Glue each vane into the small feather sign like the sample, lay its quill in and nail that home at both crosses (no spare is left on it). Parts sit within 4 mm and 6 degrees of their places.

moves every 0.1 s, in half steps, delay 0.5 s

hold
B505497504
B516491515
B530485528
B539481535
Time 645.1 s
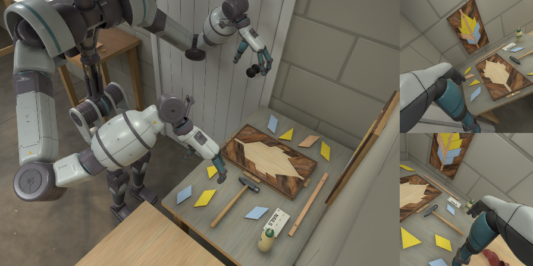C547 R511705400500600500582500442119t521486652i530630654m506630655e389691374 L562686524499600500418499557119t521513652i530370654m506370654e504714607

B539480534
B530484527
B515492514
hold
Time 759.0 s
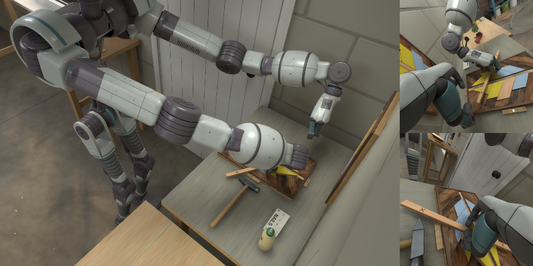C547 R580751439500600506483494598000t524543633i527572636m509555579e489652402 L622720456499600500542500591028t524475633i525408635m509446593e542679530

R505496515510534497500
R505494517510534497500
R507496517512536497500
R506496515512536497500
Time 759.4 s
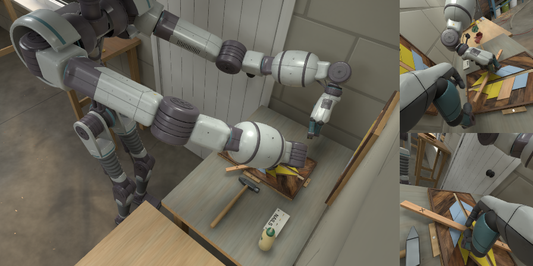C547 R581749441501600509496491600001t524543633i527572636m509556579e486649395 L622720456499600500542500591028t524475633i525408635m509446593e542679530

R505498515510536497500
R505496517509534495500
R505496517509534495500
R505498517510534497500
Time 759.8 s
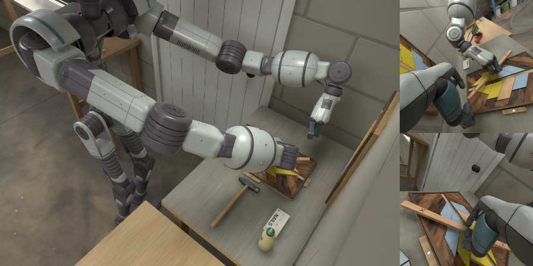C547 R582748445506599515521484596001t524543633i527572636m509556579e481647387 L622720456499600500542500591028t524475633i525408635m509446593e542679530

R505498517510534497500
R505498515509534495500
R503498512507528496500
R503498510506518498500
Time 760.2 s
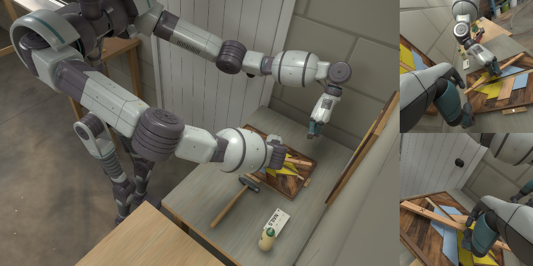C547 R584747448513597519544477587001t524543633i527572636m509556579e476646380 L622720456499600500542500591028t524475633i525408635m509446593e542679530

R504498505502510499500
hold
hold
hold
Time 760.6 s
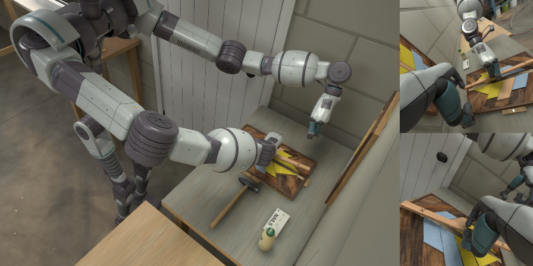C547 R585746452520596522564471571001t524543633i527572636m509556579e473645376 L622720456499600500542500591028t524475633i525408635m509446593e542679530

R500500500 L502512506500492500500
L503524512500482500500
L506536519500472500500
L509538522499468498500
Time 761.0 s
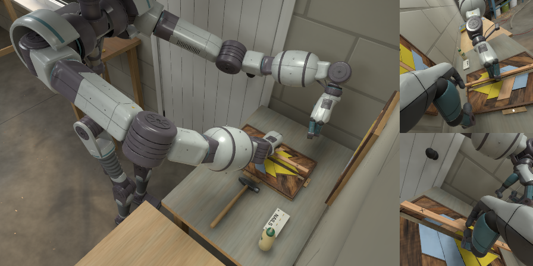C547 R586746453521595522568469566001t524543633i527572636m509556579e473644376 L622720456499600500542500591028t524475633i525408635m509446593e542679530

L509540522499466498500
L508542521500466500500
L508542521500466500500
L506542521498466499500
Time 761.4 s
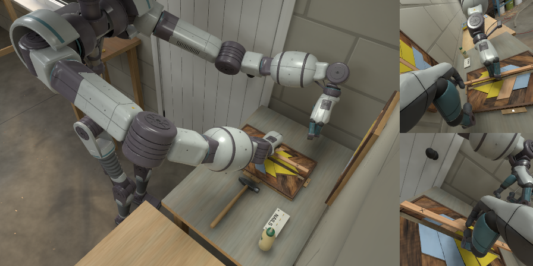C547 R586746453521595522568469566001t524543633i527572636m509556579e473645376 L622723458499600501534500594028t524475633i525408635m509446593e540685534

L506544521499466498500
L508544521500466500500
L508540521500466500500
L506540521499468498500
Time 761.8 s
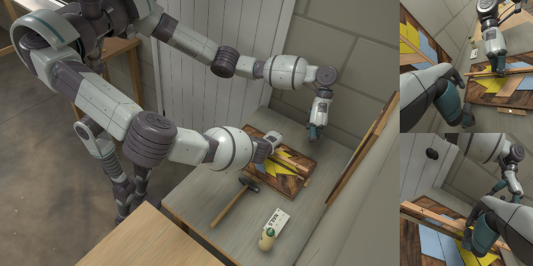C547 R586746453521595522568469566001t524543633i527572636m509556579e473644376 L624732463499600501509499600028t524475633i525408635m509446593e535695541

L505532517499474498500
L505522509499480498500
L503512503
hold
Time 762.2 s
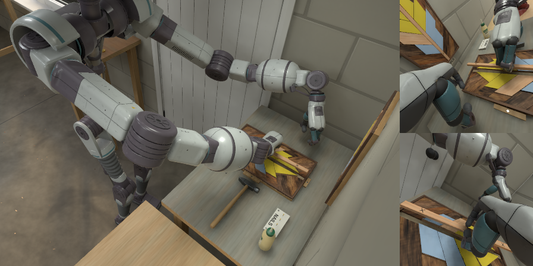C547 R586746453521595522568469566001t524543633i527572636m509556579e473644376 L626741467499600500483499599028t524475633i525408635m509446593e530703547

hold
L498500501500500500500
hold
R500502500
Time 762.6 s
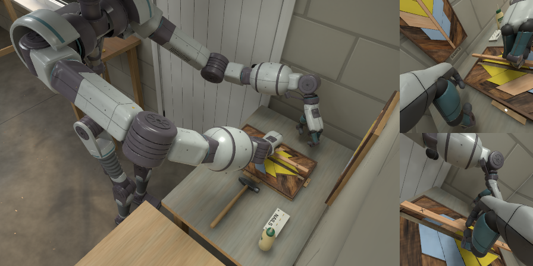C547 R586746453521595522568469566001t524543633i527572636m509556579e473644376 L627747470499600500466500594028t524475633i525408635m509446593e526708550

R500514500502500501500
R500526500506498505500
R499532498506498507500
R501526498506500505500 L502500499
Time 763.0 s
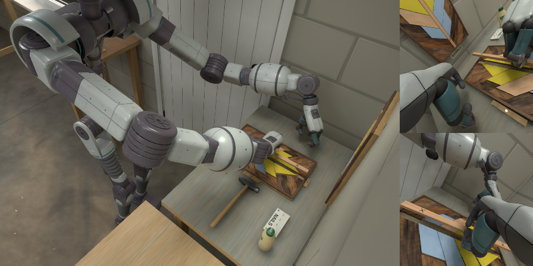C547 R586746453521595522568469566001t524543633i527572636m509556579e473644376 L627747470500600500466500594028t524475633i525408635m509446593e526708550

R502514499
hold
hold
hold
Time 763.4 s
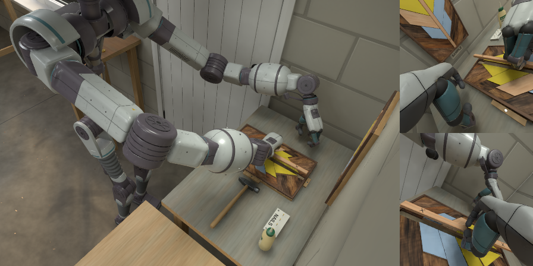C547 R585750453519595524568469566001t524543633i527572636m509556579e473650377 L627747470500600500466500594028t524475633i525408635m509446593e526708550

R500506500t504514493
R500512500
R497508497t503513494i502488493
R496502495498498501500t502512494i502488494
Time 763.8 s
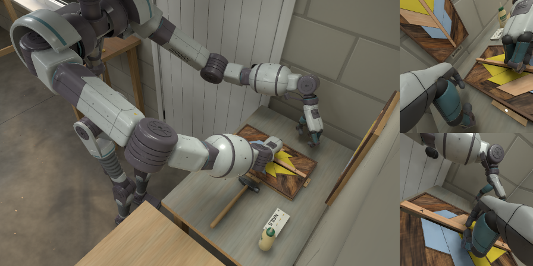C547 R586753453518595526569469566001t524543633i527572636m509556579e473652378 L627747470500600500466500594028t524475633i525408635m509446593e526708550

R497502497497498503500i502489494
R499502502493500504500
R497502505
R495502506
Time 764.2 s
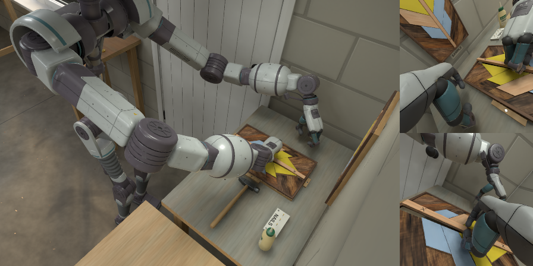C547 R586754453518595526569469566001t524543634i527572636m509556579e473653378 L627747470500600500466500594028t524475633i525408635m509446593e526708550

R497502503499500504500
R499500504497500509500
R502502506491500511500
R502502506487500512500
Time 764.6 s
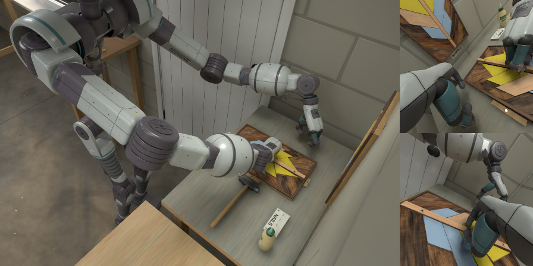C547 R585754452516596523569473567001t524543634i527572636m509556579e475649379 L627747470500600500466500594028t524475633i525408635m509446593e526708550

R502500506485500513500
R501500504487500512500t502509496i501492496
R501500502492500507500t501503499i501497499
R499500502t500499500i500501500
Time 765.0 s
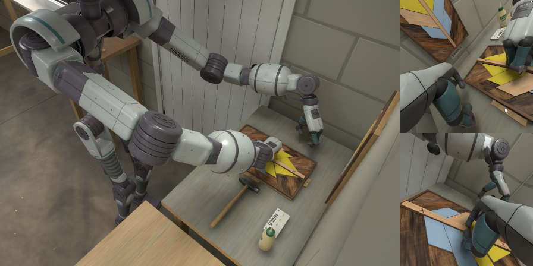C547 R585755453512597521570477567001t524543634i527572636m509556579e478644383 L627747470500600500466500594028t524475633i525408635m509446593e526708550

hold
Rt500498500i500502500
Rt500497500i499503500m500499503
Rt500494500i499506500m500499507
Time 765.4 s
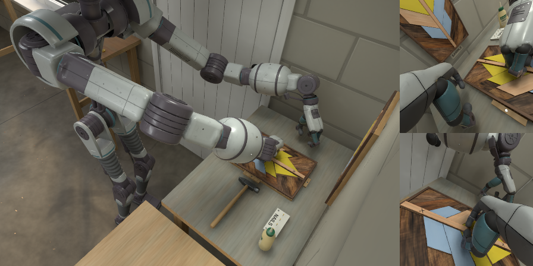C547 R585755453504599512572489569001t524543634i527572636m509556579e485636391 L627747470500600500466500594028t524475633i525408635m509446593e526708550

Ri499506500m500500507
Rm500500508
Rt501499500m500500506
Rm500499505
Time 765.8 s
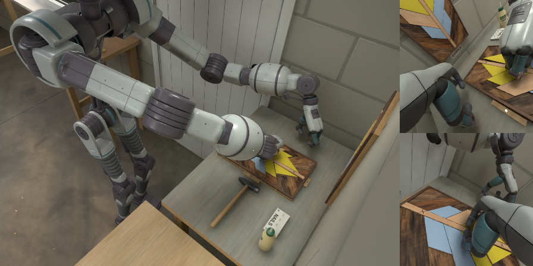C547 R585755453504599511572490569003t524541634i527574636m509556579e485635391 L627747470500600500466500594028t524475633i525408635m509446593e526708550

Rm500499503
Ri500500499
Rm500500501
hold
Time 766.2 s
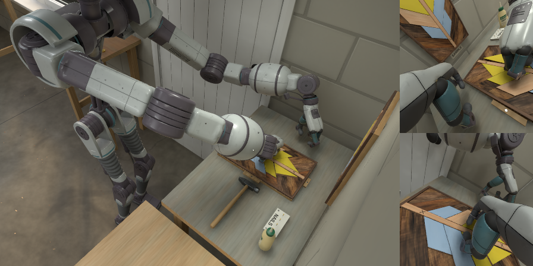C547 R585755453504599511572490569011t524536634i526580636m509555588e485635391 L627747470500600500466500594028t524475633i525408635m509446593e526708550

R500496500
R500478500
R500458500
R500452500
R500460500
R498480501
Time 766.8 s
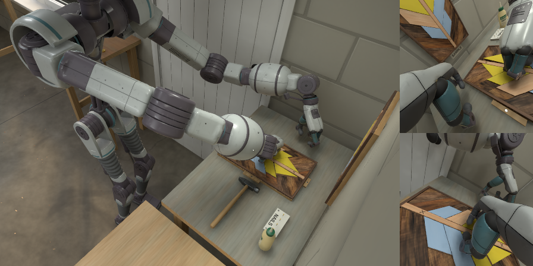C547 R585755453504599511572490569011t524536633i526580635m509554593e485635391 L627747470500600500466500594028t524475633i525408635m509446593e526708550

hold
hold
R502500499
hold
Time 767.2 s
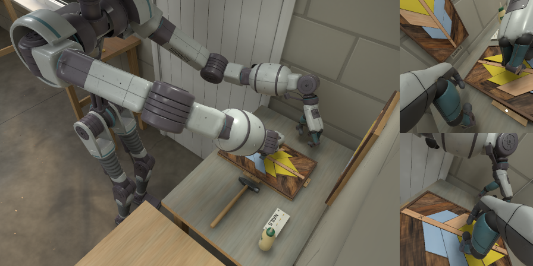C547 R585747453504599511572489569011t524536633i526580635m509554593e484627391 L627747470500600500466500594028t524475633i525408635m509446593e526708550

hold
R498500501
hold
hold
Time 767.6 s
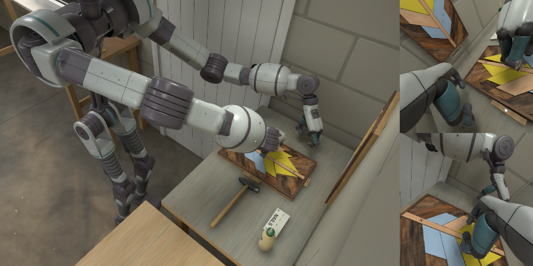C547 R585745453504599511572490569011t524536633i526580635m509554593e484626391 L627748470500600500466500594028t524475633i525408635m509446593e526708550

R513498475496498501500e496516493
R528498448494496502500e494532487
R540498425492494502500e492546486
R545500414492494502500e492558488
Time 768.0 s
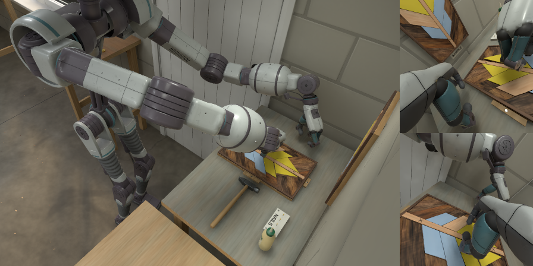C547 R585745453504599511572490569011t524536633i526580635m509554593e484626391 L627747470500600500466500594028t524475633i525408635m509446593e526708550

R550498408490494501500e498558499
R547498413490494501500
R536500433492496502500
R526500453494498502500
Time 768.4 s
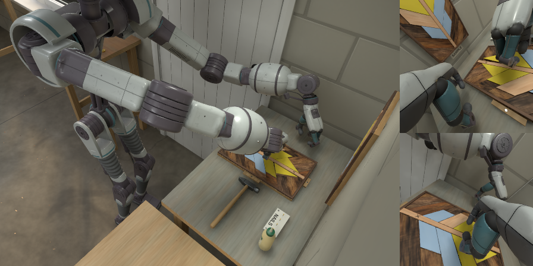C547 R589744446503600508570492571011t525536633i526580635m509554593e483632389 L627747470500600500466500594028t524475633i525408635m509446593e526708550

R515498475496498499500
hold
hold
hold
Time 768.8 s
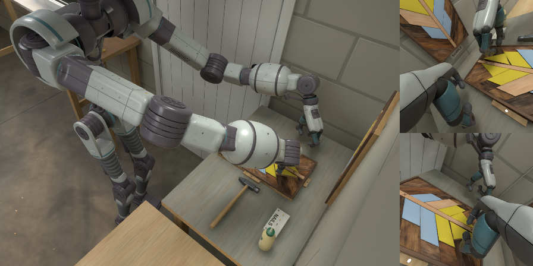C547 R599744427501600502567498574011t524536633i526580635m509554593e484643391 L627747470500600500466500594028t524475633i525408635m509446593e526708550

Ri500500501
Rt516508503i499508506m500499505
Rt543527499i497537512m498511536
Rt556549485i505576498m496563561
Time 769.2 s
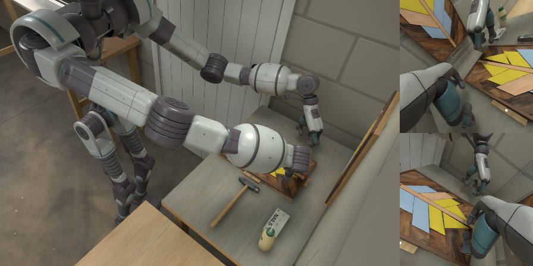C547 R601744422501600500566500575011t524536633i526580635m509554593e485644392 L627747470500600500466500594028t524475633i525408635m509446593e526708550

Rt542563468i511581479m498618537
Rt509565459i511553474m500613498
Rt489545469i508520484
Rt487522483i504503496
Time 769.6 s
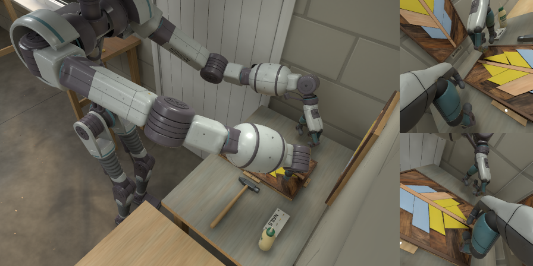C547 R601744422501600500566500575009t535540636i525586640m509553597e485644392 L627747470500600500466500594028t524475633i525408635m509446593e526708550

Rt493502499i498487513m500500499
Rt496483512i489452532m499449521
Rt487464518i488413533m500393503
Rt473450511i494406516m502388457
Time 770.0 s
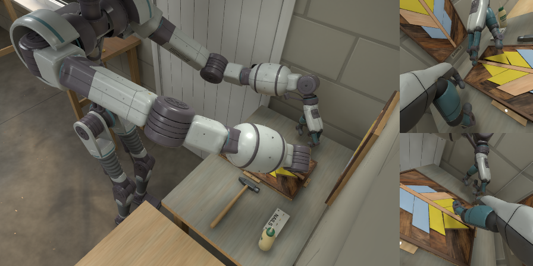C547 R601744422501600500566500575038t587615599i534673624m506673641e485644392 L627747470500600500466500594028t524475633i525408635m509446593e526708550

Rt461450497i499439501m503432444
Rt472465493
Rt483480496
Ri501497499m501499493
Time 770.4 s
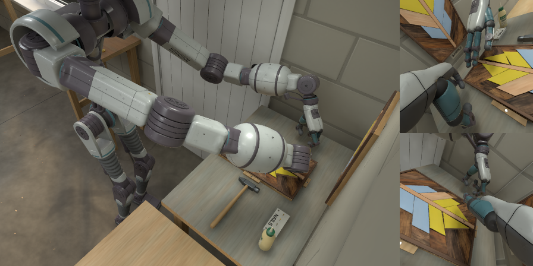C547 R601744422501600500566500575009t573616601i528644647m505648651e485644392 L627747470500600500466500594028t524475633i525408635m509446593e526708550

R500504500t497498497m501500494
R496516493t498499498
R490528488t499499497i500495499
R491532490i500494499
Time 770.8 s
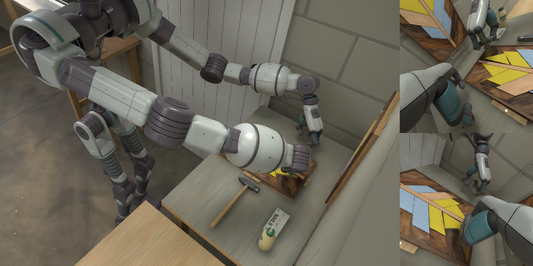C547 R601744422501600500566500575000t537558606i524568656m508554599e485644392 L627747470500600500466500594028t524475633i525408635m509446593e526708550

R496524495
R499514498i500498500
hold
hold
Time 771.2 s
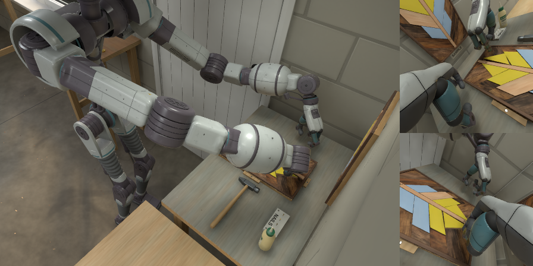C547 R601746422501600500566500575000t530555601i525564655m509554593e484646392 L627747470500600500466500594028t524475633i525408635m509446593e526708550

hold
R506504507i500499500
R510506512
R511506516i500501500
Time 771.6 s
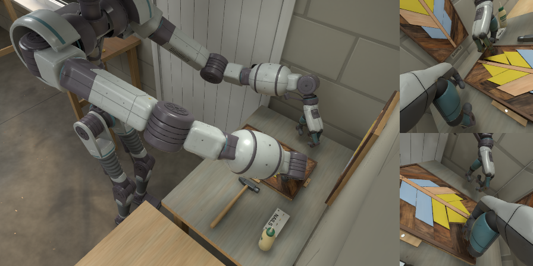C547 R600751420501600500566500575000t530554600i526559653m509554593e484649392 L627747470500600500466500594028t524475633i525408635m509446593e526708550

R507502510
R502502512
R499502511
R499500511
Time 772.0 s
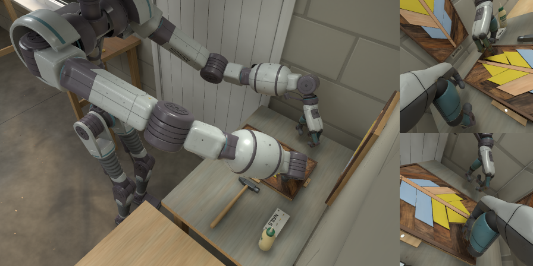C547 R601751421501600500566500575000t530555600i526559653m509554593e485650394 L627747470500600500466500594028t524475633i525408635m509446593e526708550

R499500511
R499500511
R500500508
hold
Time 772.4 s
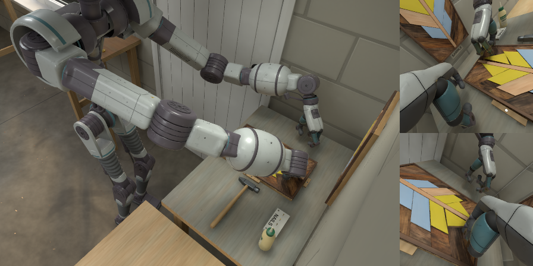C547 R602752424501600500566500575000t530554600i526559653m509554593e486650396 L627747470500600500466500594028t524475633i525408635m509446593e526708550

Ri500502501
R499500502
Ri500501500
hold
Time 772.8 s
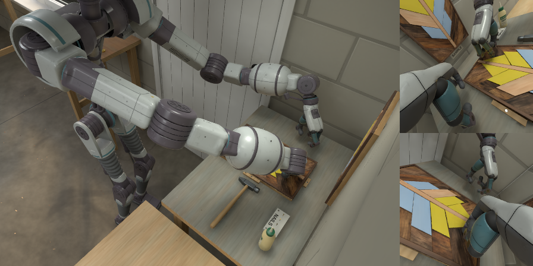C547 R602752426501600500566500575000t530554600i526559653m509554593e486649396 L627747470500600500466500594028t524475633i525408635m509446593e526708550

Ri499501500
R500498500i499502501
R500492492i499503501
R497482482i499502501
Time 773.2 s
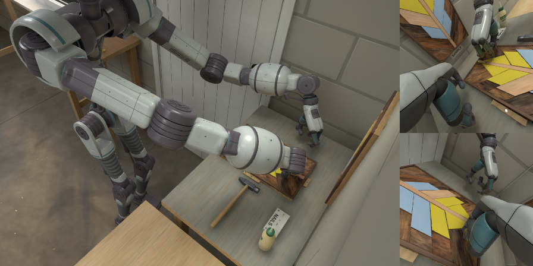C547 R602752426501600499566500575000t530554600i526559654m509554593e486649396 L627747470500600500466500594028t524475633i525408635m509446593e526708550

R491468476i500499500
R484456474
R481456477
R482462482
R491478490i500499500
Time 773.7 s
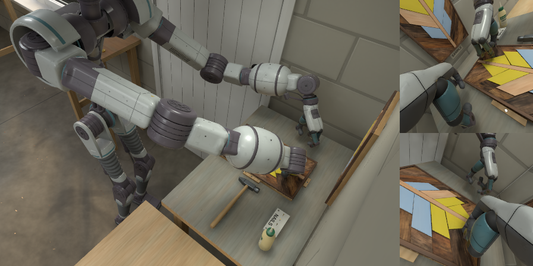C547 R601751426501600500566500575000t530554600i526561654m509554593e485648394 L627747470500600500466500594028t524475633i525408635m509446593e526708550

R499492496
Ri500499500
hold
Ri500501500
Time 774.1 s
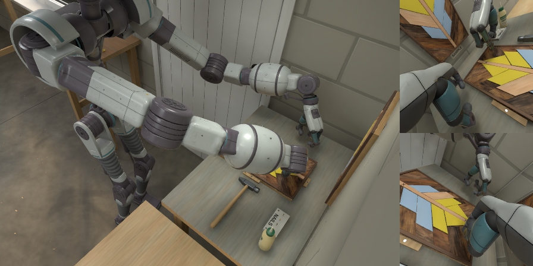C547 R598742421501600499566500575000t530554600i526560654m509554593e482640387 L627747470500600500466500594028t524475633i525408635m509446593e526708550

Rt499501509i498511503
Rt497492533i496533505
Rt494463551i496554502
Rt493441541i498551497
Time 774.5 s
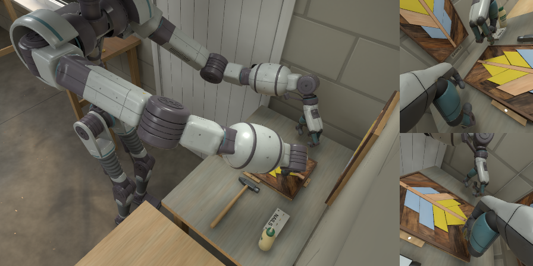C547 R597740420501600500566500575000t530554600i526560654m509554593e482639387 L627748470499600500466500594028t524475633i525408635m509446593e526708550

Rt495443518i500539494
Rt498468501
Rt499485497i500510497
hold
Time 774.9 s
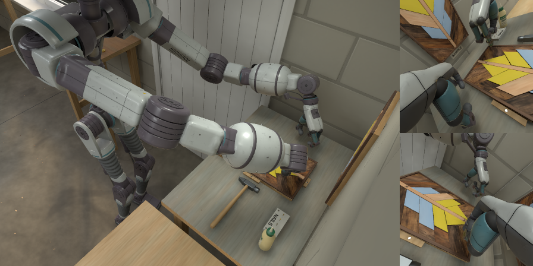C547 R597740420501600500566500575000t528552623i523581658m509554593e482639387 L627747470500600500466500594028t524475633i525408635m509446593e526708550

hold
hold
hold
hold
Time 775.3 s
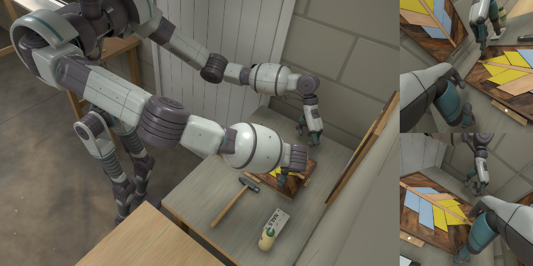C547 R597740420501600500566500575079t522491653i522626654m509554593e482639387 L627747470500600500466500594028t524475633i525408635m509446593e526708550

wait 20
R508494506507504494500t500507502i499498501
R518490511511510486500t500511502i499495501
R523488514515514481500t500513501i500491501
R527484515518516478500t500512500i500490500
R530480510518520476500t500510500i500490500
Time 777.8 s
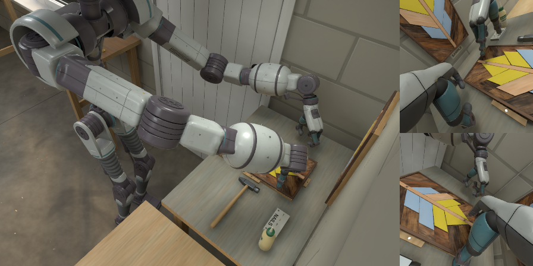C547 R597740420501600500566500575084t521486652i522627654m509554593e482639387 L627747470500600500466500594028t524475633i525408635m509446593e526708550

R532476509516524476500t500509500i500491500
R530478502517526478500t500509499i500490500
R525478495515526481500t500510493i500490494
R518482482514528483500t501510486i501490488
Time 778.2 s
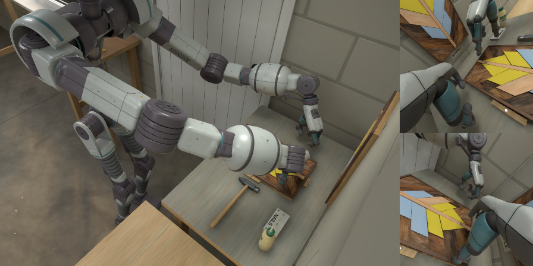C547 R602738423511599508571487569067t522499654i521619655m509554593e478642382 L627747470500600500466500594028t524475633i525408635m509446593e526708550

R515482479512530484500t502509483i502491484
R510486472509532487500t502506487i503491487
R507490469508534491500t501507493i502491493
R501492462507534496500t500508497i501491497
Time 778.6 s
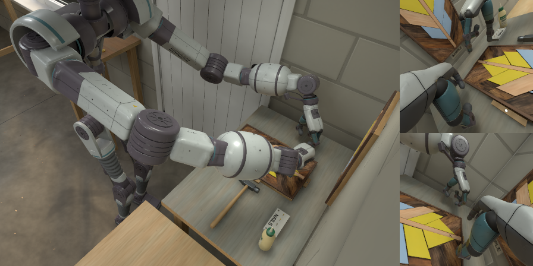C547 R609733424528595516578467553048t522511653i521606654m509554593e473646377 L627747470500600500466500594028t524475633i525408635m509446593e526708550

R492498461506534498500t500510499i501491499
R485502456504536501500i501490500e509434503
R478508454504536505500i501495500e514430511
R471512452503534510500t500505500i500495500e509436510
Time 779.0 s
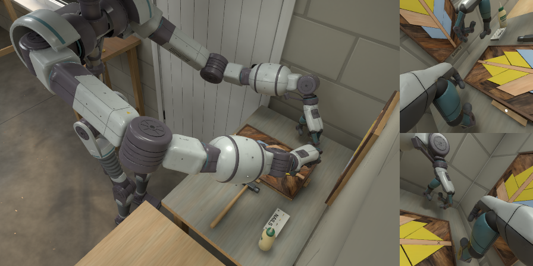C547 R613729419541590516584456532029t524523635i524592637m509554593e470645373 L627747470500600500466500594028t524475633i525408635m509446593e526708550

R463516453502532514500t500507500i500496500e504448507
R454522457499530519500t500497499i500498499e501454504
R447524462500530521500t501500498i501494498m500500497e499458502
R440526466501528523500t500499500i500499500m499500500e496464499
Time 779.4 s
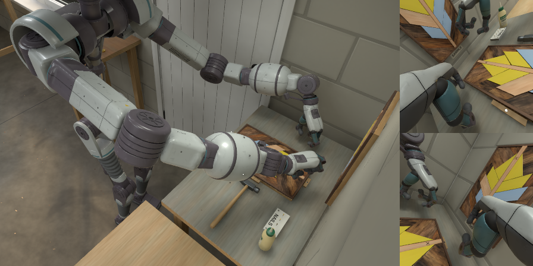C547 R611729410545589509589454507013t524533633i526580635m509554593e470633372 L627747470500600500466500594028t524475633i525408635m509446593e526708550

R434526467499526525500t500503501m500500501e492470494
R433528470500524529500t500504501m500500502e492476494
R438534473500520529500t500501500i500499500e491494492
R470540463499514519500t500505498i501495498m500500497e487536483
